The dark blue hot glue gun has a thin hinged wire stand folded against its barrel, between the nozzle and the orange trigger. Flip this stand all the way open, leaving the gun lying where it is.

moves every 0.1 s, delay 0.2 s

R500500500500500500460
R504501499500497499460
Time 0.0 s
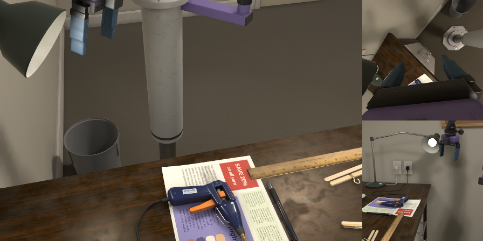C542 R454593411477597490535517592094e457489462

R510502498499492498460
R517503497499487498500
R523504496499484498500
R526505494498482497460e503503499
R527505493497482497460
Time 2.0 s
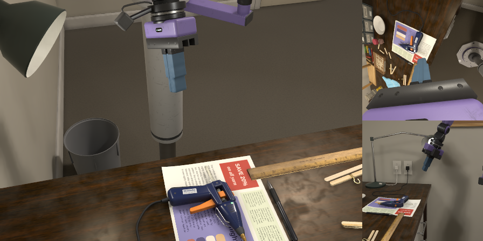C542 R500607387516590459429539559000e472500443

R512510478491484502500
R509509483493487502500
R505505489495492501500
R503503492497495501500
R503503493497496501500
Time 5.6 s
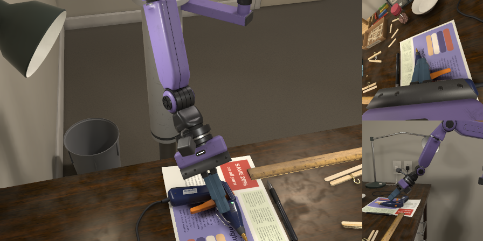C542 R520645348539568438408531477007e483549416

hold
R499500499
R498499498
hold
R499500499
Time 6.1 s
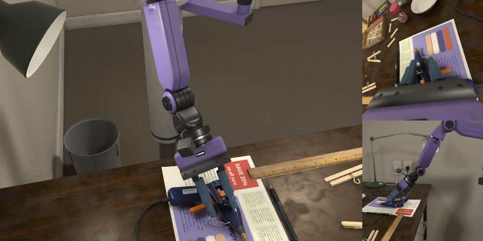C542 R520646348538568438408531477032e482550415

hold
R500500500
R500500499
R497499494500499500500
R495499489
R497500488500499500500
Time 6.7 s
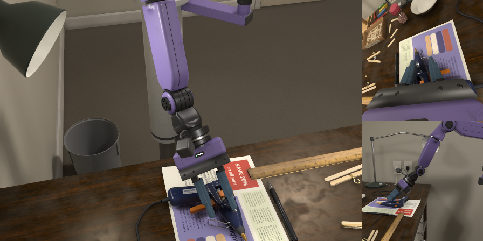C542 R519646347539568438408531477032e482550414

R500500488
R503500488
R504500489
R506500490
R507499491
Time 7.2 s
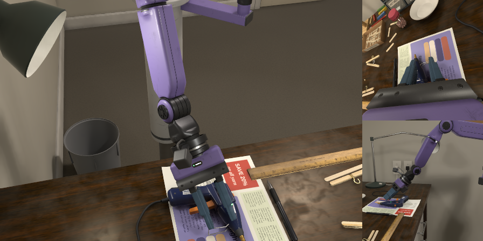C542 R519646340539568439408531475032e481551411

R506500494
R504500496
hold
hold
hold
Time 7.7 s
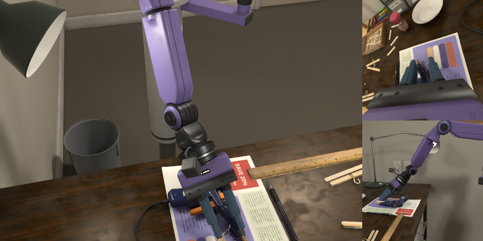C542 R522645337539568439408531476032e483553409

hold
R499496504
R497490509500500500540
R494479514500500500540
R492469518500500500540
R491462521501500500540
R490458523501500500539
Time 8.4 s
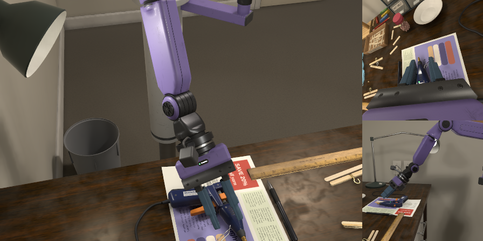C542 R520639341539568438408531476039e481543414

R490462521
R492471516
R496485509
R499496503
hold
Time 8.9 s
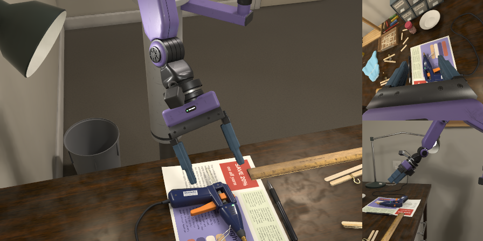C542 R515619352539569439408531476094e476526424

hold
hold
hold
hold
hold
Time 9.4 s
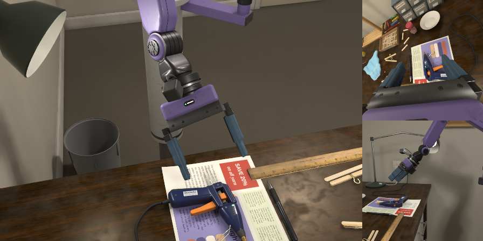C542 R515619352539569439408531476094e476526423

hold
hold
hold
